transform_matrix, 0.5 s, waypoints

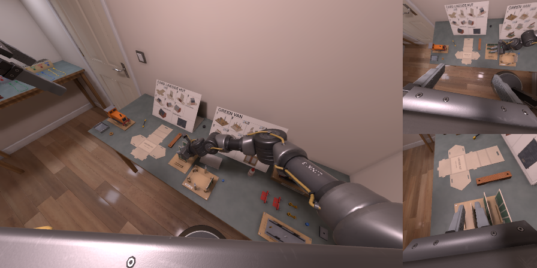R 572 151 115, 34 62 -71, 88 -47 1, 24. L 405 369 665, 51 -5 -86, -55 -79 -28, 110. Base. Camera 127 3 806, 64 3 -76, 4 -100 0
right matrix: 0.330 0.881 0.338 0.572 0.626 -0.472 0.620 0.151 0.706 0.007 -0.708 0.115; gripper: 0.024
left matrix: 0.661 -0.548 0.512 0.405 -0.612 -0.789 -0.054 0.369 0.433 -0.277 -0.858 0.665; gripper: 0.110
base: 0.000 0.000 0.000

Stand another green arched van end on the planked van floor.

right matrix: 0.329 0.881 0.340 0.574 0.626 -0.473 0.620 0.152 0.707 0.009 -0.707 0.073
left matrix: 0.661 -0.549 0.512 0.405 -0.612 -0.789 -0.054 0.370 0.433 -0.277 -0.858 0.665
